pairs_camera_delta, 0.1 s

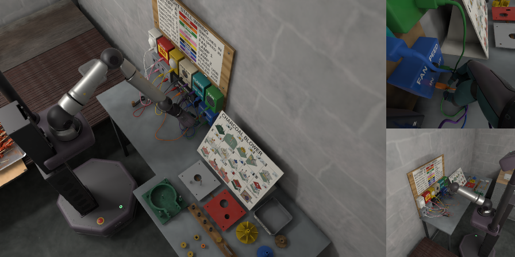R 16 -53 1863, 41 -2 91, 57 78 -24, 8, tips 15 30 125, 15 63 126, 7 43 74, -10 40 66, -21 39 60. Base. Camera 1634, 1 -50 -87

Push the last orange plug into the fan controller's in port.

position x=+0 y=+0 z=+0 grip=-6 thumb thumb_x=+0 thumb_y=+5 thumb_z=+0 index index_x=+1 index_y=-6 index_z=+0 middle middle_x=+0 middle_y=+0 middle_z=+0 ring ring_x=+0 ring_y=+0 ring_z=+0 little little_x=+1 little_y=+0 little_z=+0 | base forward=+0 left=+0 turn_left=+0.0
